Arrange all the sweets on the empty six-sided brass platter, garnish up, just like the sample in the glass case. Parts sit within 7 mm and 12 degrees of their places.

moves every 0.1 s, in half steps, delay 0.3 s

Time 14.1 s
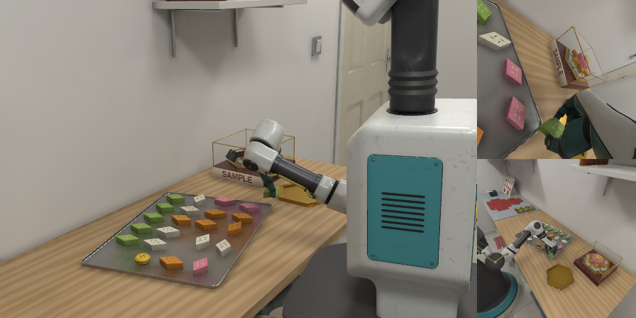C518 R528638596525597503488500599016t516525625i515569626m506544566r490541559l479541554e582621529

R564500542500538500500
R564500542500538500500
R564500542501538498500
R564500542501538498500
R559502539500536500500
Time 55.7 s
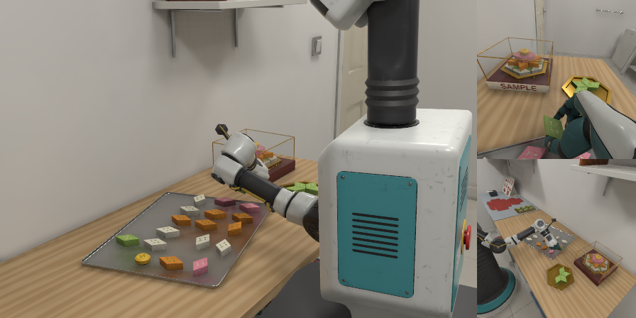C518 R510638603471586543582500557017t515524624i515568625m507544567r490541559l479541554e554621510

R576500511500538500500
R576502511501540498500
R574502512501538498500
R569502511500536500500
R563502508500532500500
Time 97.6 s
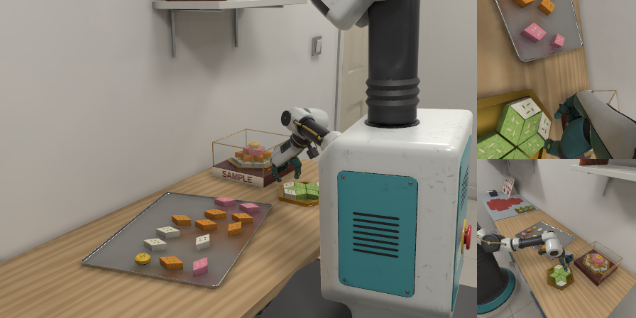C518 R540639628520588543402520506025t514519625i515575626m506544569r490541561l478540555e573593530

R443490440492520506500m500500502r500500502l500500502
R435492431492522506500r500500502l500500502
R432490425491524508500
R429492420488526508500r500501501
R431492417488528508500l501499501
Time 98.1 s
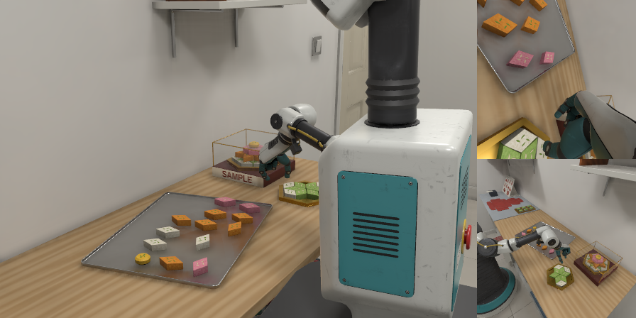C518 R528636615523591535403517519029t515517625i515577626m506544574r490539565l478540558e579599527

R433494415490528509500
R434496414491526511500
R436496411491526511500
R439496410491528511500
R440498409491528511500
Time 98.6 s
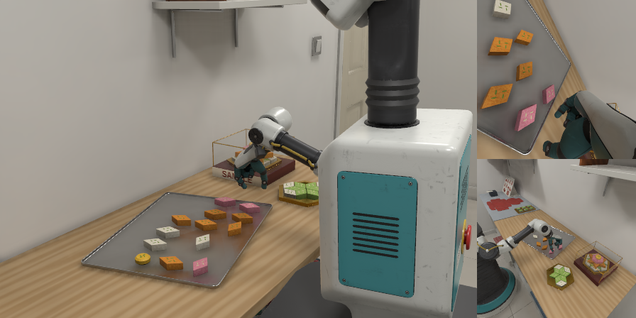C518 R509635593521595521410511541029t515517625i515577626m506544574r490540566l479539559e575610521

R442498407491528511500
R446498406493528512500
R449500405494528513500
R452502401494528513500
R457502402494528513500
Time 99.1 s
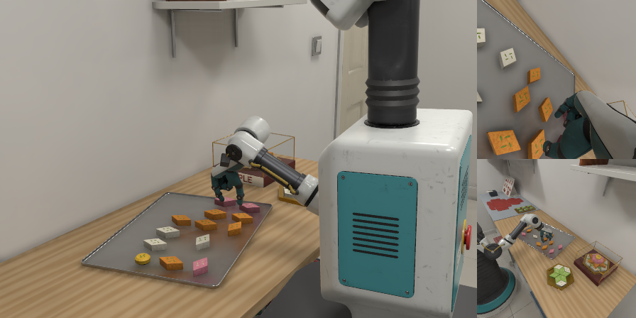C518 R492636566514599508424505565029t515517625i515577626m506544574r490540566l479539559e563623509

R462504408494528513500
R467506418495524512500
R475508433497520510500
R484508448498516509500
R493504471
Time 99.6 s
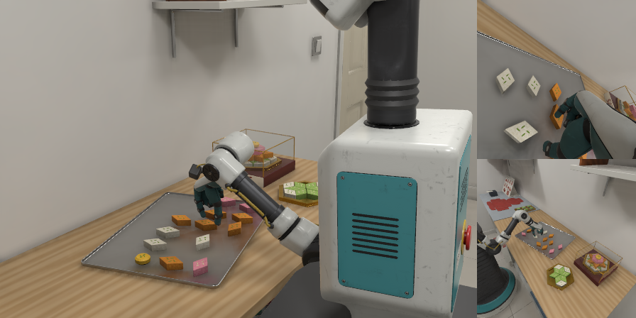C518 R481638542502600501441501581029t515517625i515577626m506544574r490540566l479539559e547635486

R498498490500502500500
hold
hold
hold
R501496496
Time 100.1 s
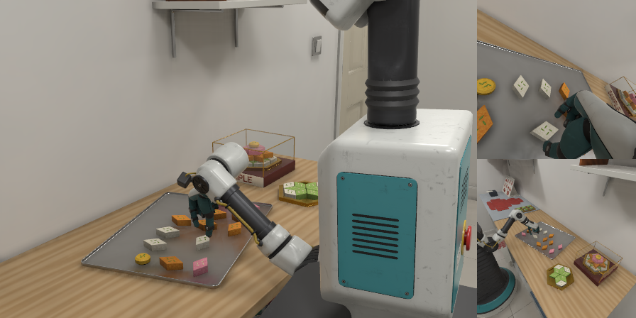C518 R479639537500600500446500584029t515517625i515577626m506544574r490540566l479539559e544637477

R500506497
R498524499
R498534499
R501530498499500502500
R501520498t500506500i500494500
R501508498
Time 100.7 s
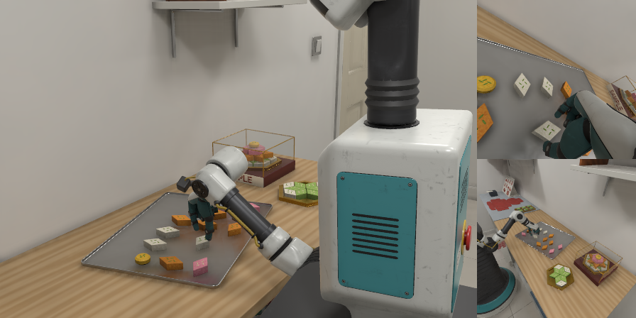C518 R479643538500600500446500584029t515517625i515577626m506544574r490540566l479539559e545638476

Rt500506500i500494500
Rt500506500i500494500
Rt500505500i500494500
Rt500503500i500496500
Rt500505498i500494498m500500499
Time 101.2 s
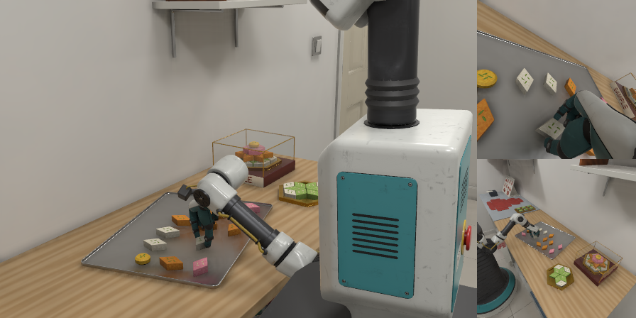C518 R479647538499600500446500584019t515523625i515570626m506544574r490540566l479539559e547639476

Rt501507498i501493498m500500497r500500497l500500498
Rt501509498i501491498
R501498498i501492499m500500497r500500497l500500497
Rm500500497r500500497
Rm500500497r500500497l501501498
R501496498
Ri501492498m500500497r500501498l500501498
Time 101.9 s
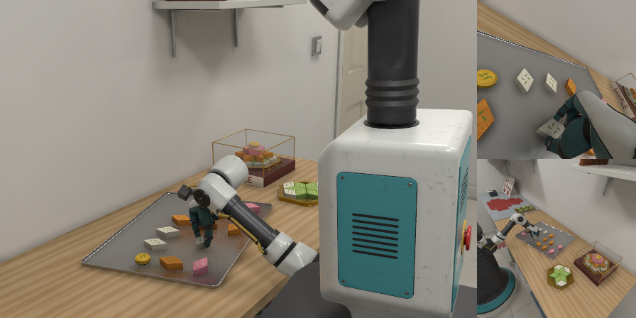C518 R479647538499600500446500584017t515525625i515568626m507544570r490540562l479539556e547639476

hold
R501488498
R501478498
R500464497
R503456500
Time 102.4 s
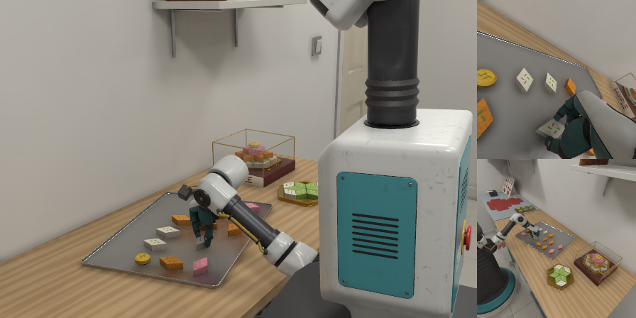C518 R479646538499600500446500584017t515525625i515568626m507544566r491541559l479540554e547639476

R522462518500510500500
R545474537501520498500
R562482554501528498500
R573486563500534500500
R577488567500536500500
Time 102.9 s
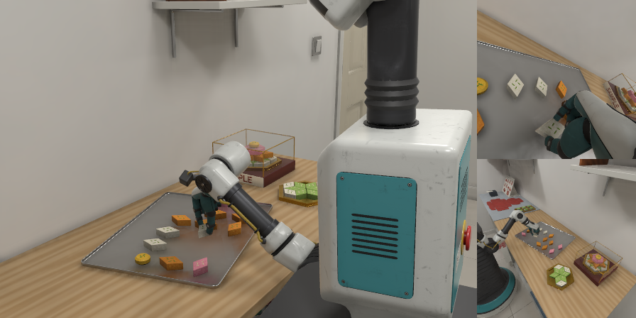C518 R484638542500600500452500588017t515525625i515568626m507544566r490541559l479540554e548637483

R579490568500536500500
R579492568500536500500
R577494567503536500500
R578494565503536500500
R577496567501536498500
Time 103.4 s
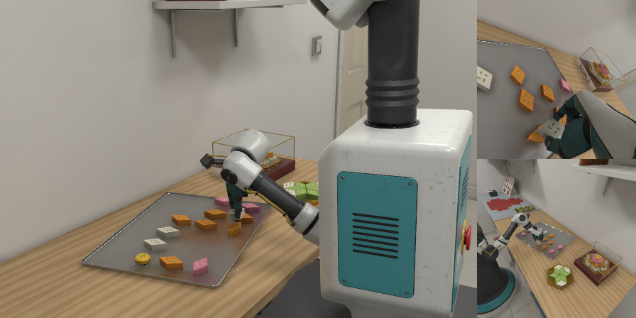C518 R504636561499600500482500598017t515525625i515568626m507544566r490541559l479540554e568630502

R579496568500536500500
R579496568500536500500
R577498567501536498500
R576500565501536498500
R576502565503534500500
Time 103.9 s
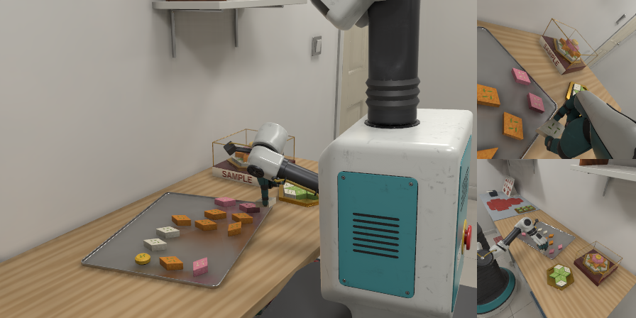C518 R527636581500600500519500598017t515525625i515568626m507544566r490541559l479540554e588614516

R576502565503534500500
R573504563500532500500
R562506554500530500500
R549506544501524498500
R535508529501516498500
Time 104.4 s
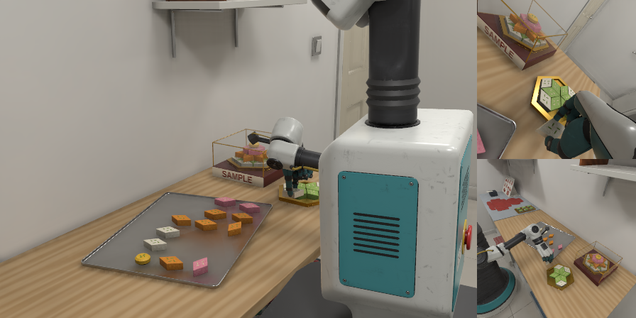C518 R546638599500600500548500588017t515525625i515568626m507544566r490541559l479540554e595602522

R520502514501508498500
Rt500508498r499501500
hold
hold
hold
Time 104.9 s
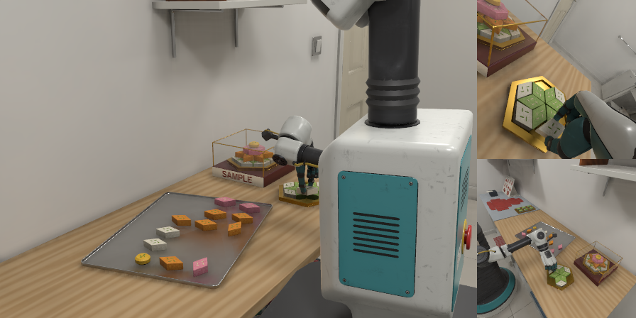C518 R553640605501600501557499582017t515525625i515568626m507544566r490541559l479540554e592603522

R500504497502502501500
R500508497503502503500
R500512497
R500512497
R500510497
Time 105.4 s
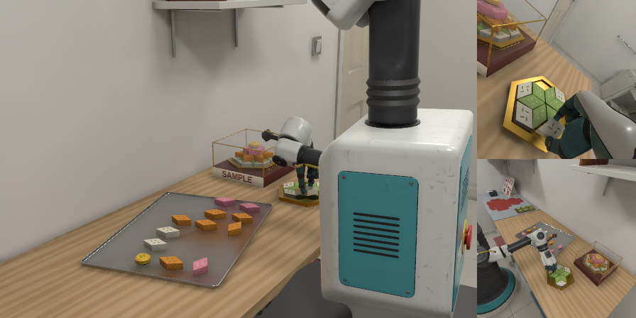C518 R552641605500600502558499582017t515525624i515568626m507544566r490542559l478540554e592603522

R500504497501500498500
R498502496512500492500
R496502492523500485500
R495502488524500484500
R495502491519500487500
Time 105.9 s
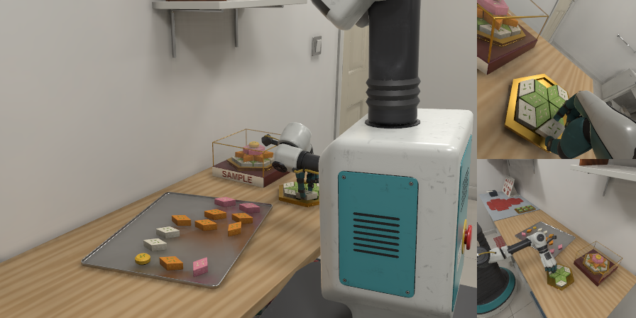C518 R552644605502600505557494582017t515525624i515568626m507544566r490542559l478540554e591606520

R497500495512500492500
hold
hold
hold
R501496498t500504499i500496499
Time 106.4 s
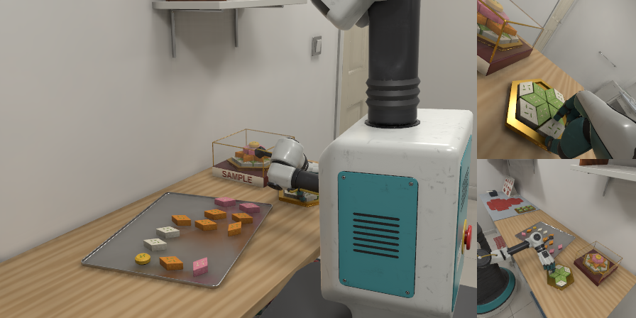C518 R552645604512597519556477580017t515525624i515568626m507544566r490542559l478540554e588613516

R501492498t499500500i500499500
R500486497t500498500i500502500
R500476497t500496500i500504500
R500464497t500495500i500506500m500500502r500500502l500500501
R497458495t500497500i500504500m500500504r500499503l500499502
R477466481499494502500t501496500i500505500m500500506r500498503l500499504
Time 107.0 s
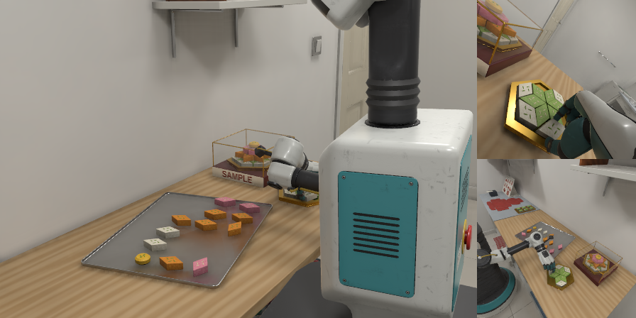C518 R552643604512597519556477580020t514522624i515570626m507544566r490542559l478540554e589612517

R454478464499488504500r500498503l501499504
R430488450499482507500m500500503r500499503
R419490444498480509500m500500502
R415492440496478507500l500500501
R415492440496478507500r500501501
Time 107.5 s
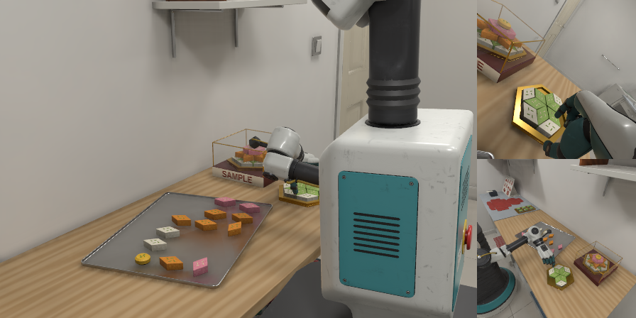C518 R540636596506598520549480585029t515517624i515577626m507544573r490539564l479539559e588613517

R412494440498478509500
R414496441498478509500
R415496440496480507500r500500501
R415496440495480509500
R414498441495478509500
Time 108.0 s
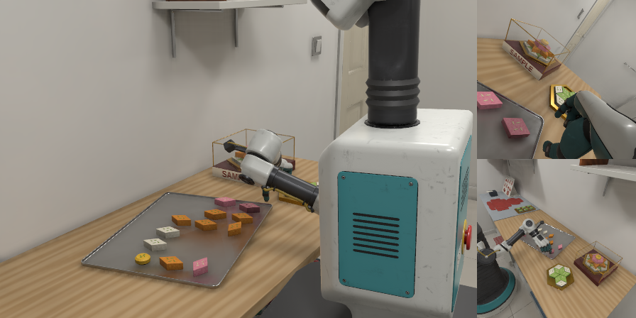C518 R519636582497598518534484593029t515516624i515577626m507544574r490540565l478539559e574625508

R415498443496478507500
R416498441496478507500
R415498440496478507500
R415500440495480509500
R414500441494480508500
